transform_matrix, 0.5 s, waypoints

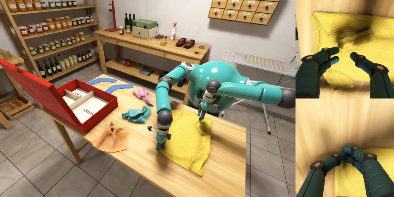R 690 -138 18, 0 2 -100, -100 -8 0, 0, tips 0 -5 145, 12 4 147, -12 5 146. L 397 -2 81, -1 -1 -100, 99 17 -1, 23, tips 0 20 145, 12 -20 146, -12 -20 147. Base. Camera 1116 -7 714, -68 -37 -63, -51 86 5
right matrix: 0.075 -0.997 -0.002 0.690 -0.997 -0.075 0.017 -0.138 -0.017 0.000 -1.000 0.018; gripper: 0.000; thumb: 0.000 -0.005 0.145; index: 0.012 0.004 0.147; middle: -0.012 0.005 0.146
left matrix: -0.168 0.986 -0.010 0.397 0.986 0.168 -0.007 -0.002 -0.005 -0.011 -1.000 0.081; gripper: 0.023; thumb: 0.000 0.020 0.145; index: 0.012 -0.020 0.146; middle: -0.012 -0.020 0.147
base: 0.000 0.000 0.000

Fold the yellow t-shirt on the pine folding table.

right matrix: 0.075 -0.997 0.010 0.690 -0.997 -0.075 0.032 -0.138 -0.031 -0.013 -0.999 0.018; gripper: 0.001; thumb: 0.000 0.020 0.129; index: 0.012 -0.018 0.134; middle: -0.012 -0.014 0.136
left matrix: -0.244 0.970 -0.009 0.399 0.970 0.244 -0.009 -0.032 -0.006 -0.011 -1.000 0.079; gripper: 0.022
